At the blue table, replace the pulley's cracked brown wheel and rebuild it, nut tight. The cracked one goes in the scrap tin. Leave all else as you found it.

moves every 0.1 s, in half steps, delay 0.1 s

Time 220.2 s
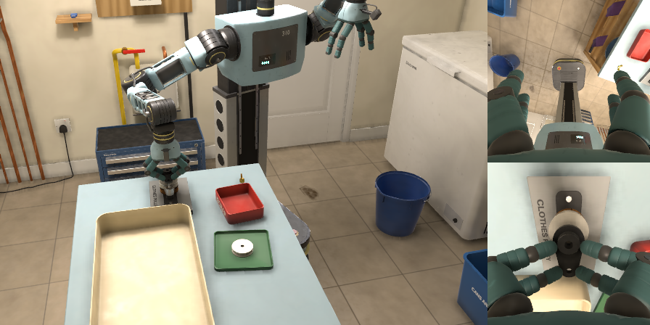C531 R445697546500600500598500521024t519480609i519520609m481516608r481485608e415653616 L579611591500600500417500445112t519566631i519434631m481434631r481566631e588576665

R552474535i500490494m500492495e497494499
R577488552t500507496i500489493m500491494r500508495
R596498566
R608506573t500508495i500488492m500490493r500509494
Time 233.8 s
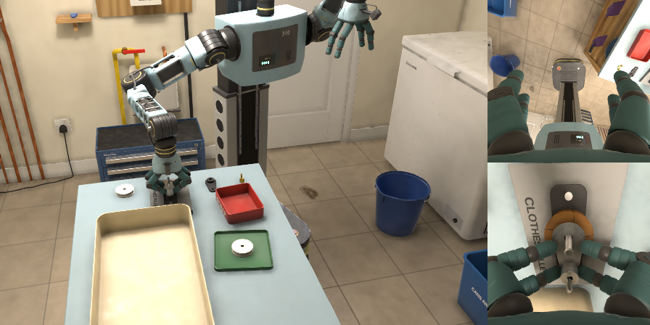C531 R445708545500600500598500521023t519480609i519520609m481518609r481483609e415653616 L578611591500600500417500445112t519566631i519434631m481434631r481566631e588576664

hold
Rt500507496i500489494m500491495r500508495
Rt500506497i500491495m500493496r500506496
R501496502
R501490502
R501470502
R499448503
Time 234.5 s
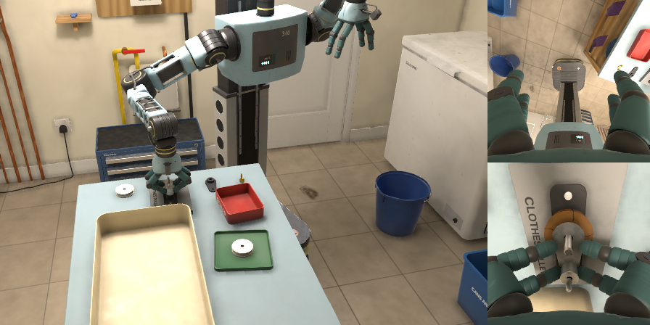C531 R446708545500600500598500521023t519480609i519520609m481517609r481484608e415653615 L579611591500600500417500445112t519566631i519434631m481434631r481566631e588576664

R501430504
R499424503t500506496i500490494m500492495r500507496
R489434498t500507496i500489494m500491494r500508495
R474450493t500508495i500488492m500489493r500509494
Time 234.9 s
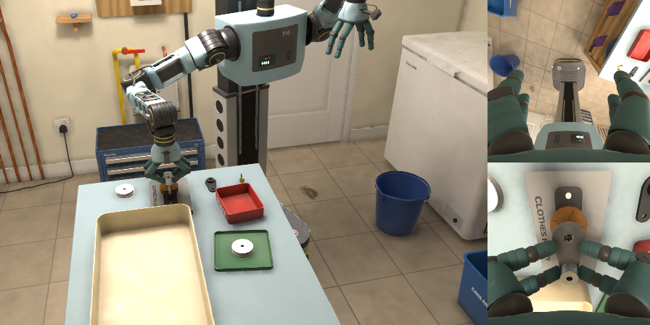C531 R445697545500600500598500521023t519480609i519520609m481517609r481484608e415652615 L579611591500600500417500445112t519566631i519434631m481434631r481566631e588576664

R446470483i500487492r500510494
R419488475
R396498466e497482495
R385508463500500500500
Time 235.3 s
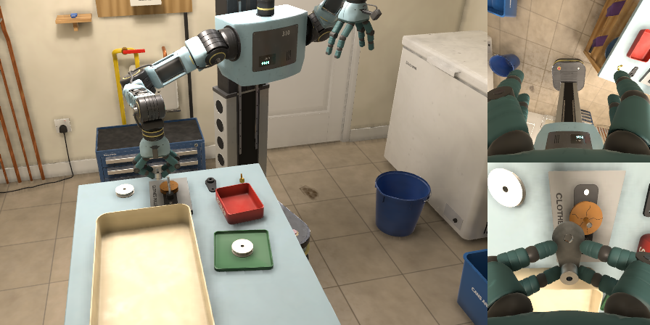C531 R439693543500600500598500521023t519480609i519520609m481517609r481484608e415651614 L579611591500600500417500445112t519566631i519434631m481434631r481566631e588576664

R385522463
R394540467
R420564476
R447584485
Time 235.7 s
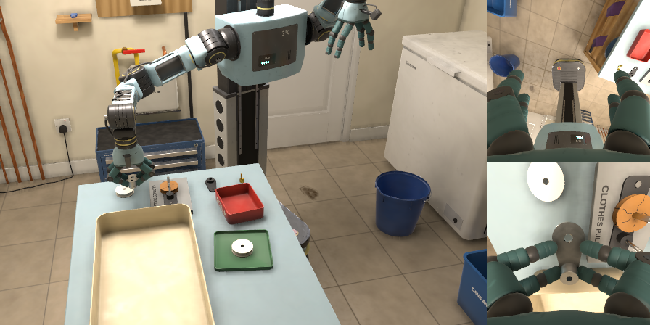C531 R421696536501600501598499521023t519480609i519520609m481517609r481484608e415648612 L578611591500600500417500445112t519566631i519434631m481434631r481566631e588576665

R471594493
R484594498
R494578502
R498560504
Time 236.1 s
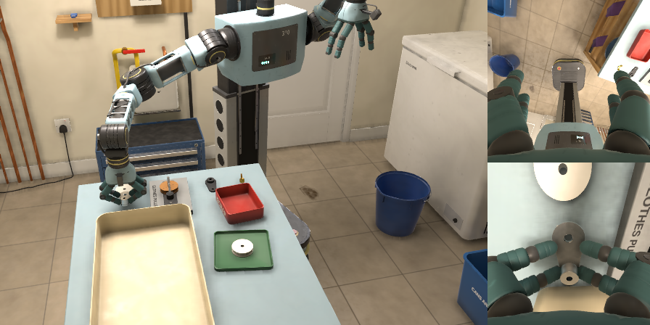C531 R414711534501600501598499521023t519480609i519520609m481517609r481484608e416648610 L579611591500600500417500445112t519566631i519434631m481434631r481566631e588576665

R501536504e504502495
R499518503t500507496i500490494m500492495r500507496
Rt500502499i500496498m500497499r500502499
Rt500499500i500501500m500501500r500499500
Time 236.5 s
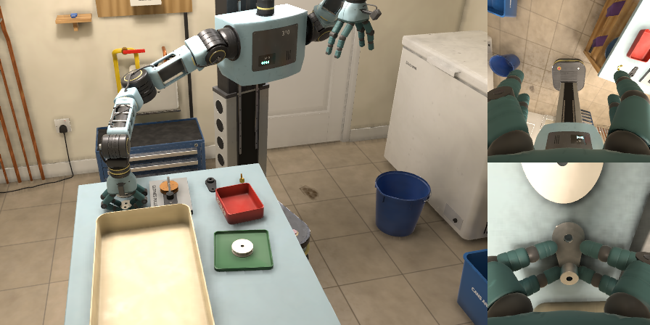C531 R414718534500600500598500521023t519480609i519520609m481517609r481484609e417649610 L578611591500600500417500445112t519566631i519434631m481434631r481566631e588575665

R501498504t500496500i500503500m500503500r500497500
Rt500495501i500505501m500505500r500495500
Rt500495502i500506502m500509501r500490501
Rm500507501r500492501
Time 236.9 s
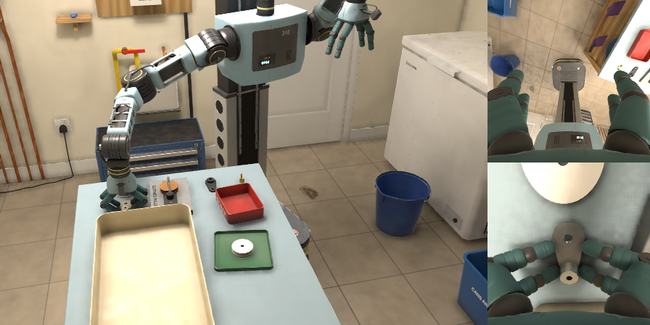C531 R414718534500600500598500521030t519476609i519523609m481521609r481480609e417649610 L579611591500600500417500445112t519566631i519434631m481434631r481566631e588575665

Rm500504501r500495501
hold
R501494502
R501482502
R501466502
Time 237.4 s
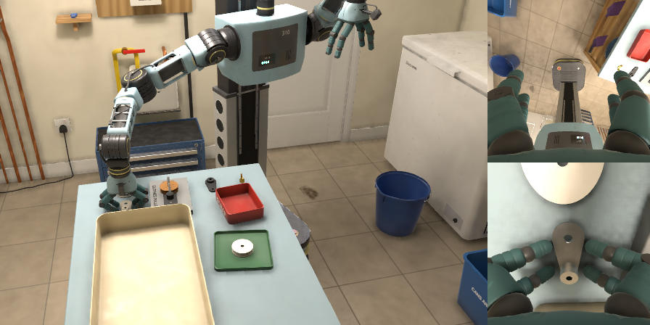C531 R414718534500600500598500521035t519474610i519526610m481526610r481474610e417649610 L579611591500600500417500445112t519566631i519434631m481434631r481566631e588575665

R501442504
R504422507t500495504i500505504m500505504r500495504
R515406512t500490508i500510508m500510508r500490508
R530400521
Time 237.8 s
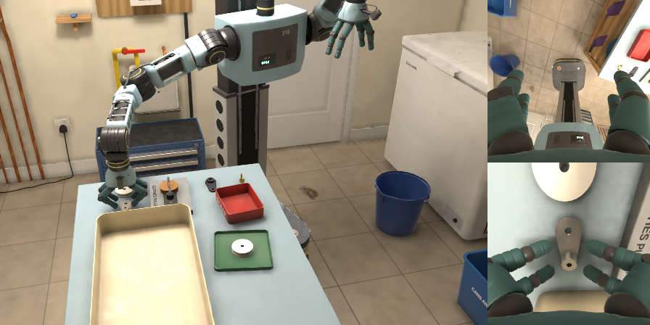C531 R414711534500600500598500521037t519473611i519527611m481527611r481473611e416648611 L579611591500600501417500445112t519566631i519434631m481434631r481566631e588575665

R555412536t500494504r500493505
R578432549i500503502m500503502
R597458560
R607476564
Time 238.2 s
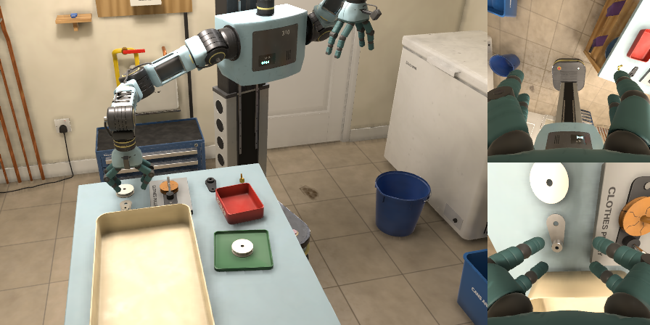C531 R420698537500600499598500521055t519464618i519536618m481535618r481464618e414649615 L579611591500600501417500445112t519566631i519434631m481434631r481566631e588575665

R604490563e497518524
R593496558
R574498547
R556498535
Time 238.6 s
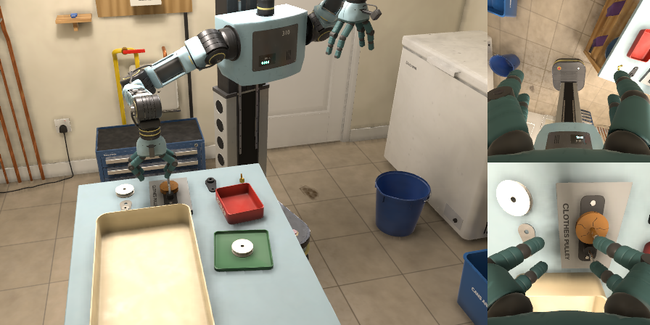C531 R437694547499600499598501521056t519464618i519536619m481536618r481463619e414653619 L579611591500600501417500445112t519566631i519434631m481434631r481566631e588576664

R534500523
R519500514
hold
hold
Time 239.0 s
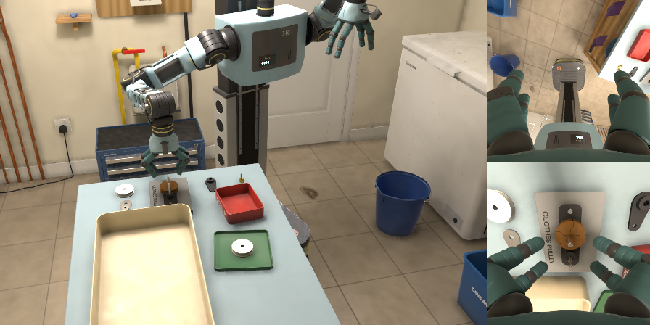C531 R444694551500600500598500521056t519464618i519536619m481536618r481463619e414654620 L579611591500600500417500445112t519566631i519434631m481434631r481566631e588576664

hold
hold
R501516502
R501534502
R501560502
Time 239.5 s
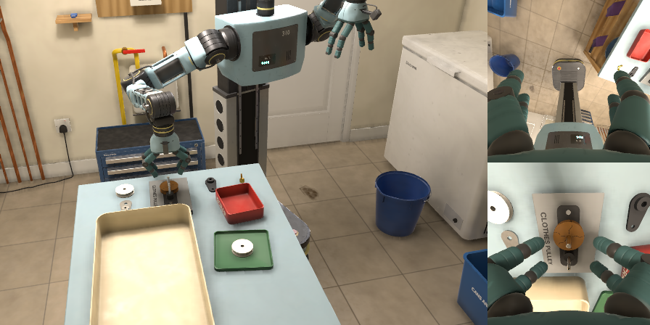C531 R444695551500600500598500521056t519464618i519536619m481536618r481463619e414654620 L579611591500600500417500445112t519566631i519434631m481434631r481566631e588576664

R499576503
R499576503
R499562503
R499540503
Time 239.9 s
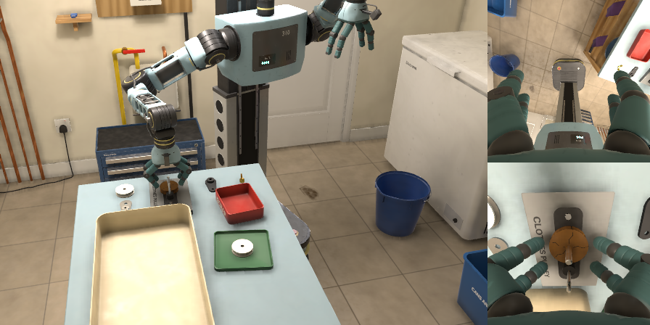C531 R444705551500600500598500521056t519464618i519536619m481536618r481463619e414655621 L579611591500600500417500445112t519566631i519434631m481434631r481566631e588576664

R502522503t500508494i500492494m500492494r500508494
R502510503
hold
R499500503i500496496m500496496r500504496
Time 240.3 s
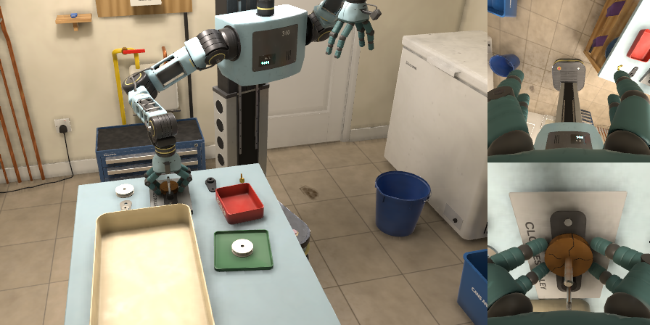C531 R444711551500600500598500521045t519470614i519531615m481531615r481469615e414656622 L579611591500600500417500445112t519566631i519434631m481434631r481566631e588576664

Rt500499501i500497497m500499500r500503497
Ri500500501r500501500
Rt500504498i500495499m500495498r500505499
Rt500509496i500489496m500488495r500511496
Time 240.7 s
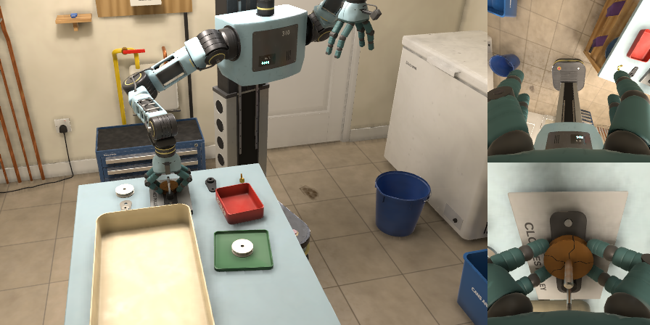C531 R444711551500600500598500521041t519470614i519528612m481528613r481472612e414657622 L579611591500600500417500445112t519566631i519434631m481434631r481566631e588576664

Rt500512494i500484492m500484492r500515493
Rt500510496
Ri500487494m500487494
hold
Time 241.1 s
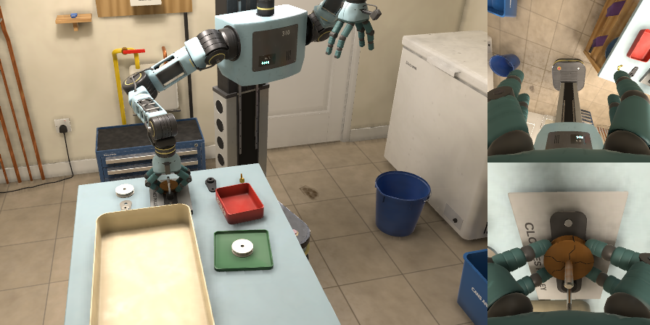C531 R444711551500600500598500521035t519474612i519525612m481525611r481475611e414657622 L579611591500600500417500445112t519566631i519434631m481434631r481566631e588576664

hold
R501496502t500508497
R501490502
R501474502
R499458503
R499446503
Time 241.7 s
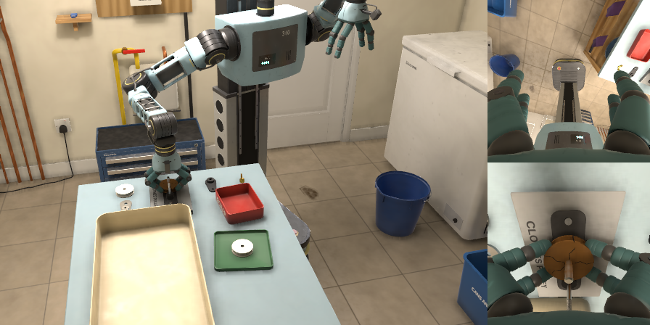C531 R444709551500600500598500521035t519474612i519525612m481525612r481475611e414656622 L579611591500600500417500445112t519566631i519434631m481434631r481566631e588576664

R501442504
R502440503
R501440504
R497440507500506500500e495486496
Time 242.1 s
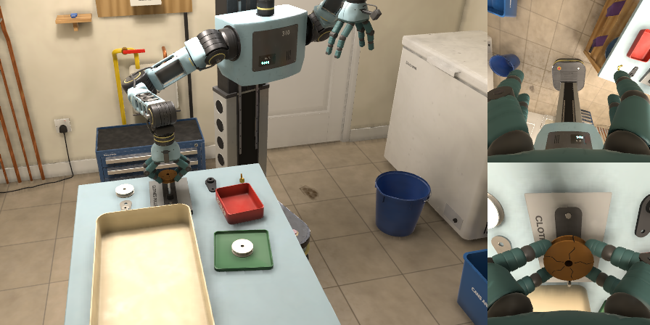C531 R444700551500600500598500521035t519474612i519525612m481525612r481475611e414655621 L579611591500600500417500445112t519566631i519434631m481434631r481566631e588576664

R491444515500518500500e491482504
R480458532500552500500e490492521
R471472548500590500500e490506540
R462484559500618500500e490512557
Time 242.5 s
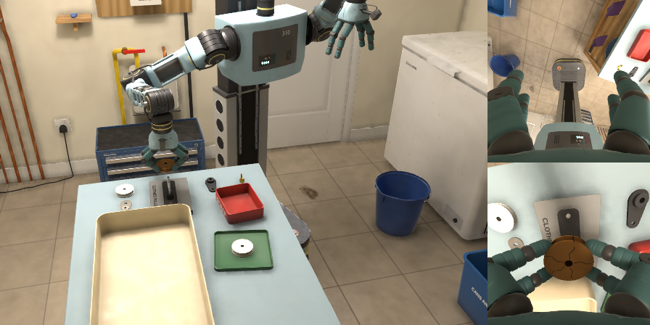C531 R443692554500600499600500506035t519474612i519525612m481525612r481475611e413654622 L579611591500600501417500445112t519566631i519434631m481434631r481566631e588576664

R457492566502632499500e495522565
R454496571503638501500e501530571
R454498571503640501500e501522574
R455500573503640501500e505520576
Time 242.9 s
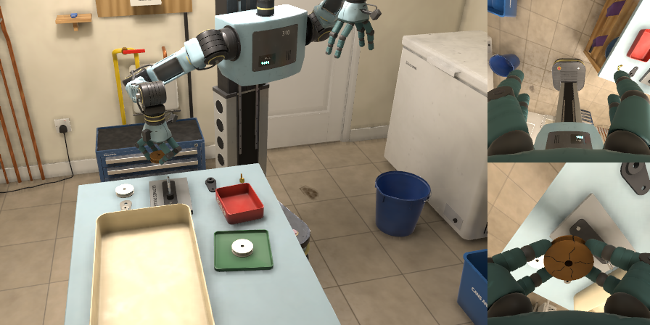C531 R437691563501600499585499447035t519474612i519525612m481525612r481475611e412657632 L578611591500600500417500445112t519566631i519434631m481434631r481566631e588576664

R455500570501638502500e510522573
R460498562500622500500e513524563
R468498553500600500500e505506554
R480498535500564500500e499494534
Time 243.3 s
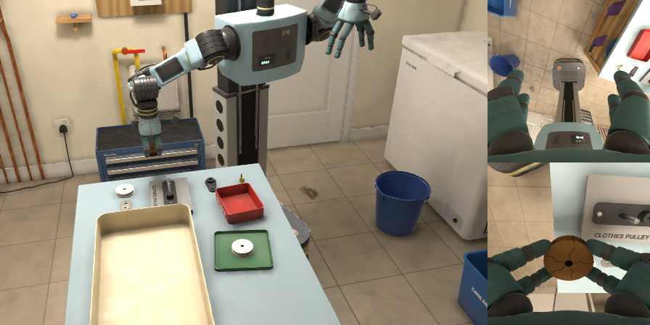C531 R430691573500600499527499404035t519474612i519525612m481525612r481475611e413661644 L579611591500600501417500445112t519566631i519434631m481434631r481566631e588576664

hold
R496500508501514502500
hold
R499498503
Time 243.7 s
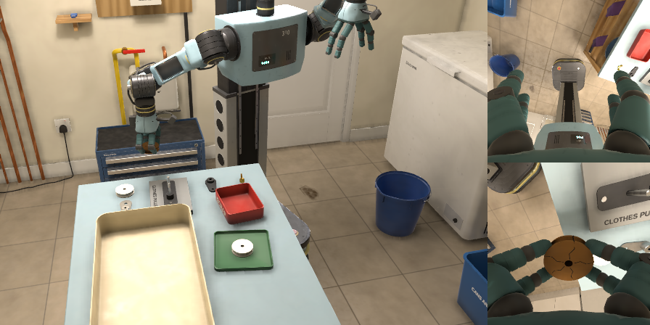C531 R427691577500600500499500400035t519474612i519525612m481525612r481475611e413660649 L579611591500600500417500445112t519566631i519434631m481434631r481566631e588576664

hold
B501500501
B506502511
B515506527
B522509538
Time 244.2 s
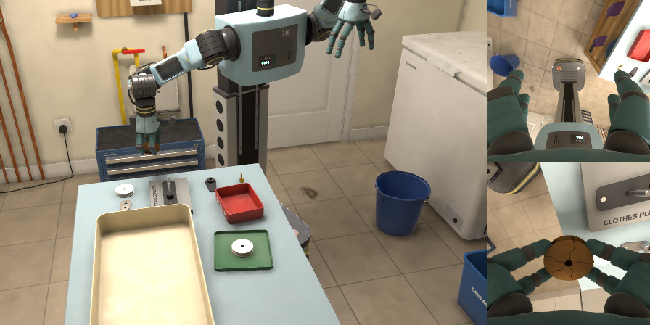C531 R428691576500600500499500400035t519474612i519525612m481525612r481475611e414660647 L580611591500600500417500444112t519566631i519434631m481434631r481566631e589576664

B522508536
B514505523
Rt500507498i500487494r500513493 B508502513
B511502520
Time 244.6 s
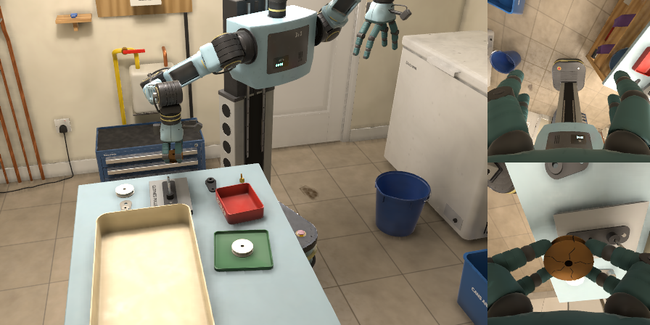C531 R448691563499600500509500400035t519474612i519525612m481525612r481475611e426660633 L598612592499600501423500436112t519566631i519434631m481434631r481566631e598576667

B522504537
B531506552
B536508559
B536508559
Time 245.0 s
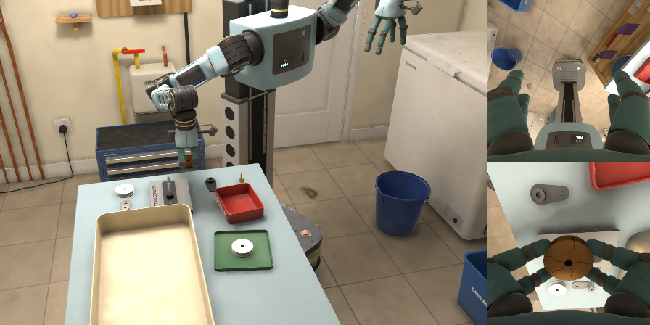C531 R465691552501600499519499402035t519474612i519525612m481525611r481475611e438660618 L610610597501600500430500429112t519566631i519434631m481434631r481566631e606576670

B531506550
B521504535
B509502516
hold
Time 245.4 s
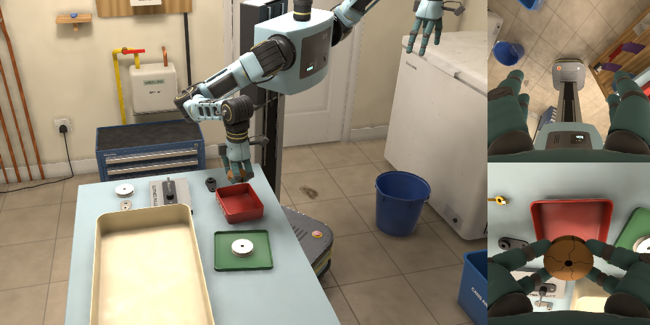C531 R498691536499600500533500406035t519474612i519525612m481525611r481475611e459660599 L636612602499600500441500419112t519566631i519434631m481434631r481566631e618576675

hold
hold
hold
R506498501500500500500
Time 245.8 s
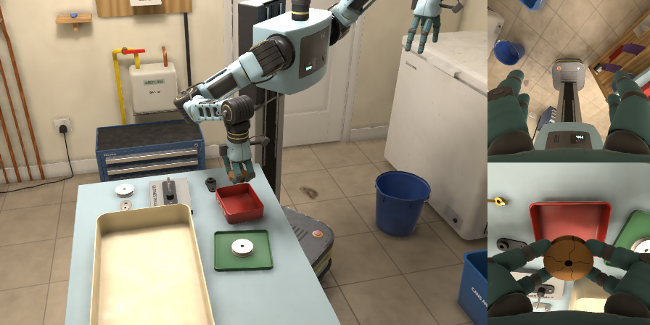C531 R497691537500600500534500406035t519474612i519525612m481525611r481475611e460660599 L634611603500600500442500419112t519566631i519434631m481434631r481566631e618576675

hold
hold
hold
hold
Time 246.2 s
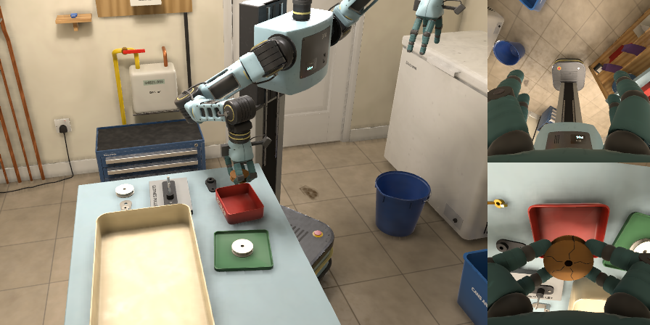C531 R499691536500600500534500406035t519474612i519525612m481525611r481475611e460660598 L636611603500600500442500419112t519566631i519434631m481434631r481566631e618576675

hold
R501510502
R499524503
R499546503
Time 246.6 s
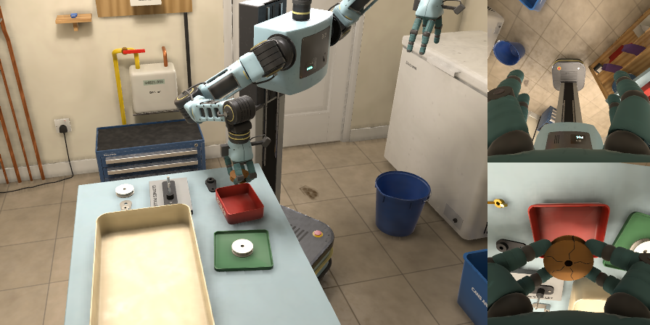C531 R498691536500600500534500406035t519474612i519525612m481525611r481475611e460660598 L635611603500600500442500419112t519566631i519434631m481434631r481566631e618576675

R499562503
R499572503
R499576503
R499578503
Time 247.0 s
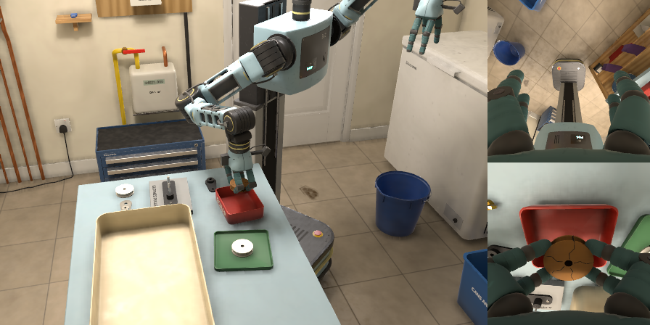C531 R498700536500600500534500406035t519474612i519525612m481525611r481475611e460662601 L635611603500600500442500419112t519566631i519434631m481434631r481566631e618576675

R499574503
R499562503
R499548503
R499530503i500487493m500488495r500513492
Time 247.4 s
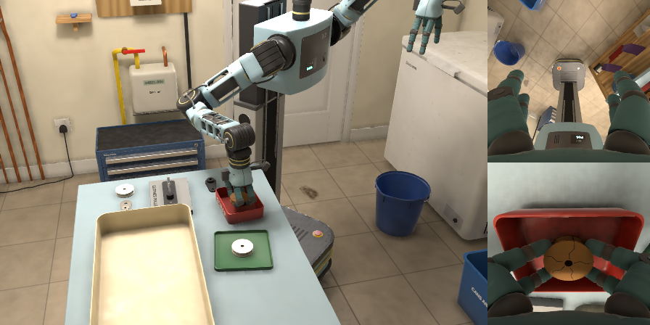C531 R498712536500600500534500406035t519474612i519525612m481525611r481475611e461663603 L635611603500600500442500419112t519566631i519434631m481434631r481566631e618576675

hold
hold
R499496503t500505498i500490495m500491496r500510494
R499492503t500502499i500496498m500497499r500504498
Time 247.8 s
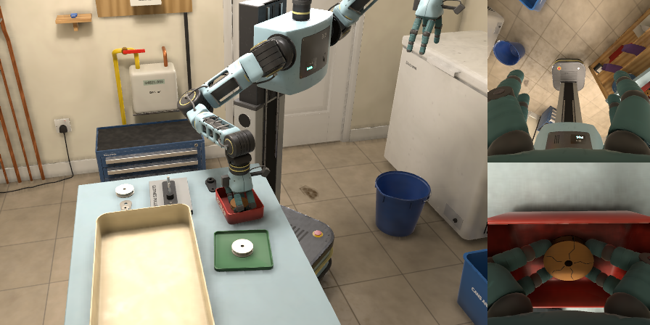C531 R498716536500600500534500406035t519474612i519525612m481525612r481475611e462664604 L635611603500600500442500419112t519566631i519434631m481434631r481566631e618576675

R499490503t500499501i500501501m500501501r500499501
R499490503t500496504i500503503m500503503r500498503
R501490502t500494506i500505505m500505505r500495505
hold
